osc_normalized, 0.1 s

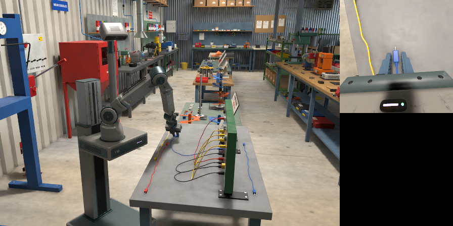R 226 470 16, -16 55 -82, 96 29 0, 22. Base. Camera 1415 -1191 773, -58 77 -28, 80 60 0

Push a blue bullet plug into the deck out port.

[0.000, 0.000, 0.000, 0.000, 0.000, 0.000, 1.00, 0.000, 0.000, 0.000]
